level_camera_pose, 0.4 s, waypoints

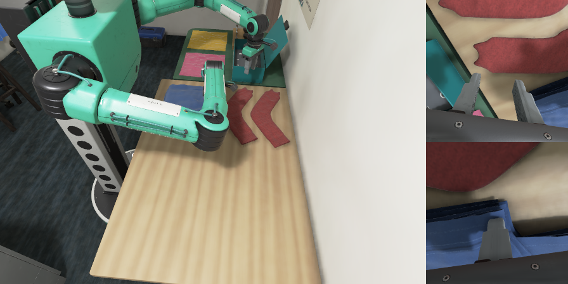R 18 752 821, -1 100 1, -9 0 -100, 0. L 196 646 988, 0 100 0, -65 -1 -76, 44. Base. Camera 804, 2 77 63, 100 -3 0
R505688455499600501491500400000 L549662497500600500435499424044 B500500500

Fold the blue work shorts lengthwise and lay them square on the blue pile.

R505690455499600501491500400000
